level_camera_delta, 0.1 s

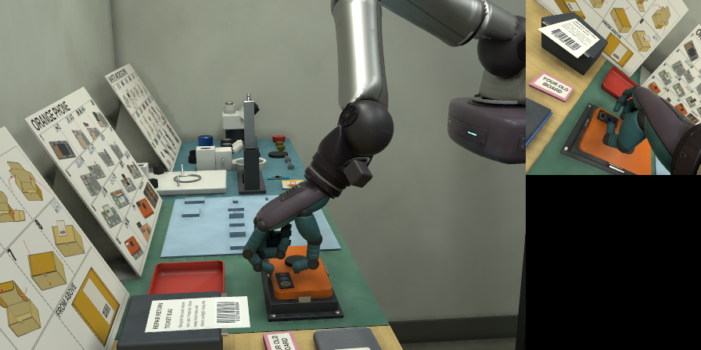R 20 359 809, -2 100 0, -100 -2 -4, 13, tips 18 27 107, 18 66 108, 7 43 74, -10 41 66, -22 39 59. Base. Camera 406, -1 25 97, 100 2 0

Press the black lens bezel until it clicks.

R500500500500500500492t500506500i500495500m500500500r500500499l500500500
